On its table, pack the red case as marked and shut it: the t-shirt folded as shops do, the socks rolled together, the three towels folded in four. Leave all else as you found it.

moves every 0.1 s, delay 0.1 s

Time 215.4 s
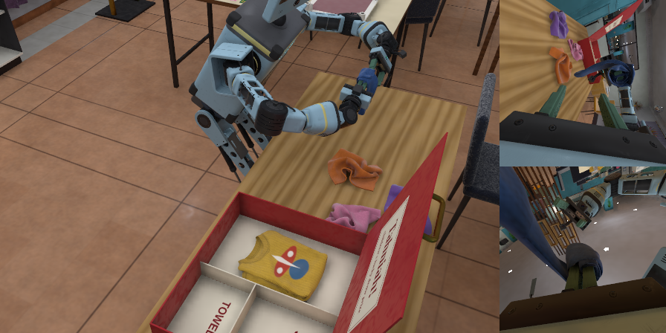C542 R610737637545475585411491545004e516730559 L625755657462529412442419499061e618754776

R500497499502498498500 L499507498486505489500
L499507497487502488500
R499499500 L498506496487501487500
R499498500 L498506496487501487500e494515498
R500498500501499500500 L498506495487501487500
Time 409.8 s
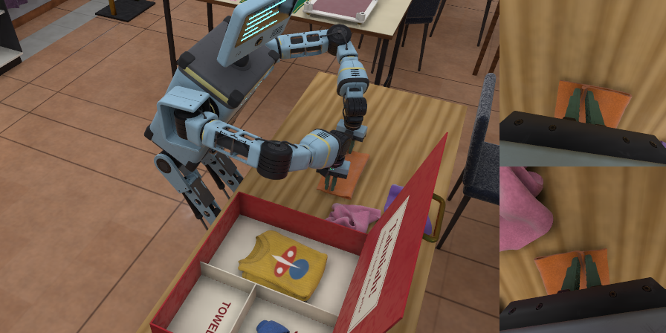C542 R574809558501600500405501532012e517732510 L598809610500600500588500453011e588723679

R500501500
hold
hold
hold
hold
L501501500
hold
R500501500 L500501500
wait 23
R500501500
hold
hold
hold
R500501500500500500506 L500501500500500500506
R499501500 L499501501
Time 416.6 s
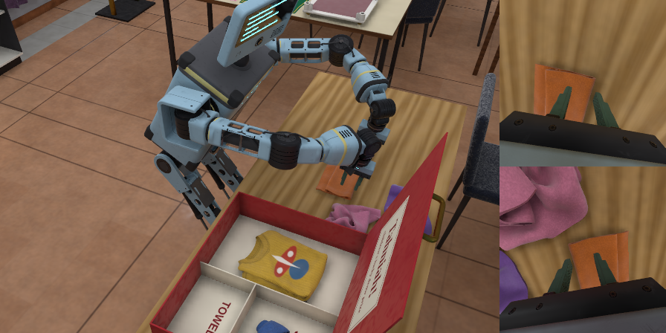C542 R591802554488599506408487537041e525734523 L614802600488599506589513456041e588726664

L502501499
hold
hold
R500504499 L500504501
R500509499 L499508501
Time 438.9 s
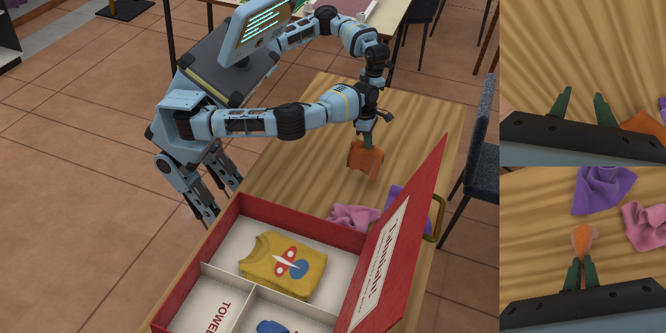C542 R607773575522597490457500410008e530719539 L619772643500600500533500406043e578715708

hold
hold
hold
hold
hold
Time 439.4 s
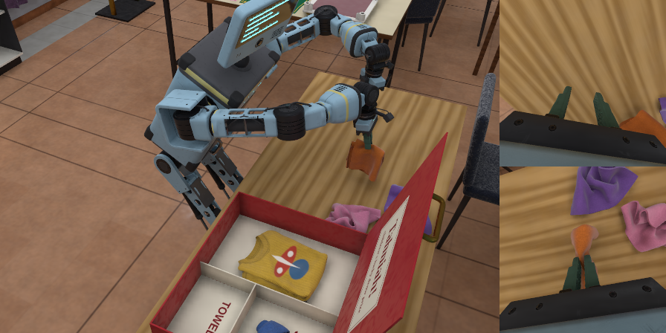C542 R607773575522597490457500410008e530719539 L619772643500600500533500406043e578715708

hold
hold
hold
hold
hold
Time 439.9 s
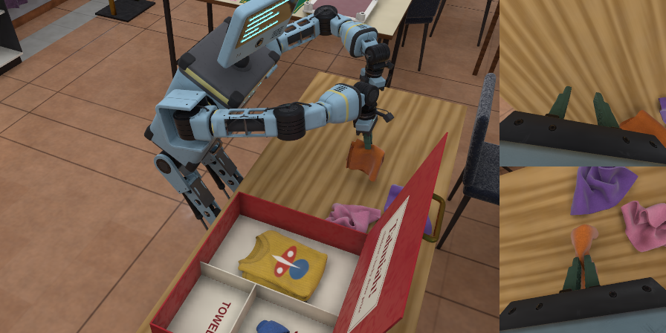C542 R607773575522597490457500410008e530719539 L619772643500600500533500406043e578715708

hold
hold
hold
hold
hold
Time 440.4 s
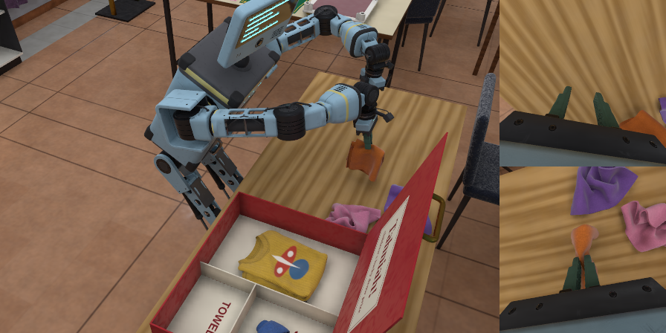C542 R607773575522597490457500410008e530719539 L619772643500600500533500406043e578715708

hold
hold
hold
hold
hold
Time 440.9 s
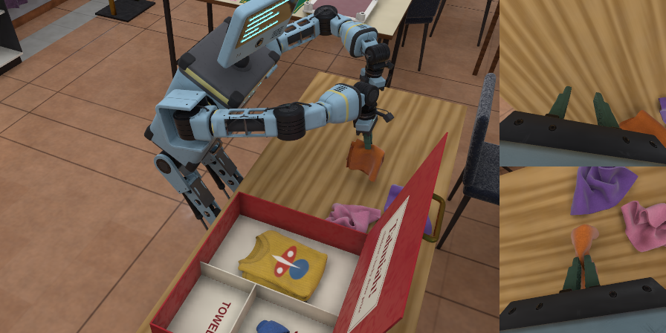C542 R607773575522597490457500410008e530719539 L619772643500600500533500406043e578715708

hold
hold
hold
hold
hold
hold
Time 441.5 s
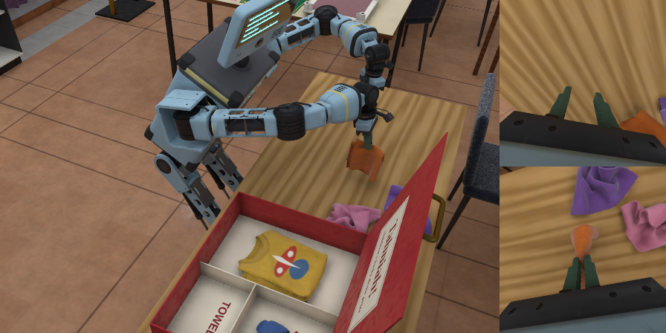C542 R607773575522597490457500410008e530719539 L619772643500600500533500406043e578715708

hold
R496492498
R490483495
R483473491
R477468488
R473468486
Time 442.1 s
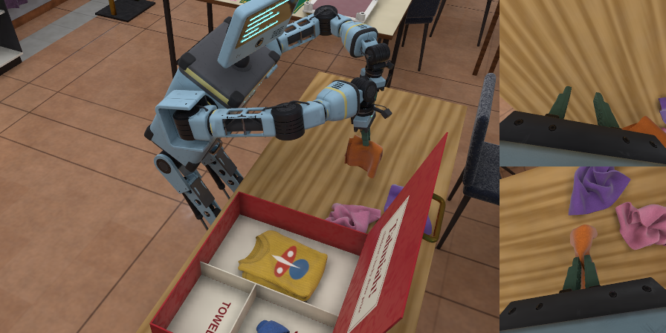C542 R603766573522597490457500410008e527714534 L619772643500600500533500406043e578715708

R472473484
R471480482
R470484481
R468486478
R467488476e474490471
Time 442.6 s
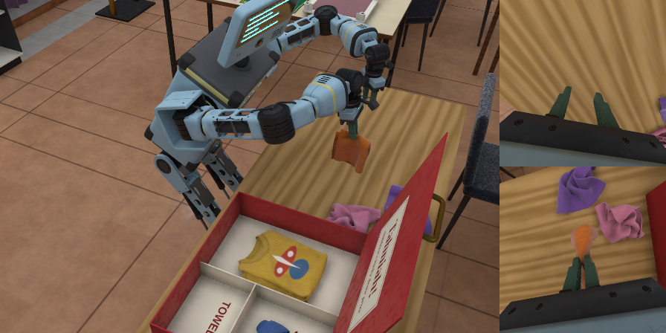C542 R588752563522597490457500410008e517705518 L619772643500600500533500406043e578715708

R466489475e471489472
R465490474e470495471
R464491472e469498472
R464492471
R464493471
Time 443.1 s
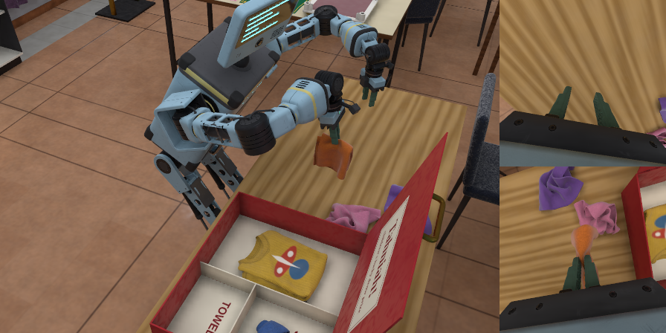C542 R570746548522597489457500410008e501702501 L619772643500600500533500406043e578715708

R465495471
R467498471
R468499471500500502500
R468499471
R469500470499500501500e462506485
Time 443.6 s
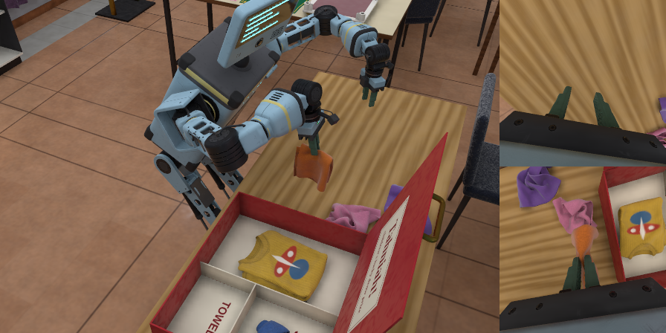C542 R551744531522597489456500410008e481705487 L619772643500600500533500406043e578715708

R469500470498500501500
R469500470
R470501470499500501500
R470501469
R470500469499500501500
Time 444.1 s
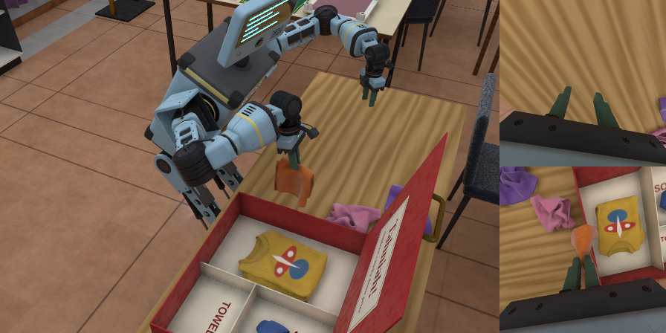C542 R534744514521597487456498410008e460710479 L619772643500600500533500406043e578715708

R469501469
R470501468498500501500
R471501468
R471501468
R472501467499500501500
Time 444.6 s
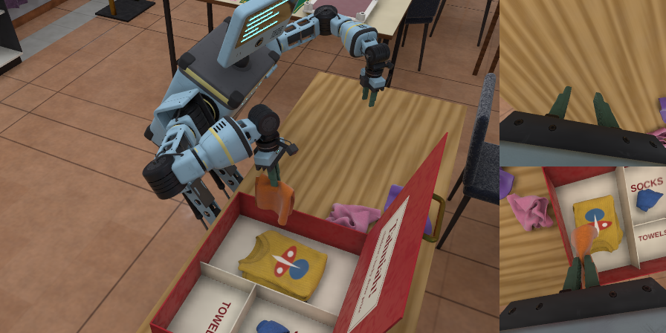C542 R518744495520597485456495410008e439719477 L619772643500600500533500406043e578715708

R472501467
R473501467498500501500
R473501467
R474501466499500501500
R474501466498500501500
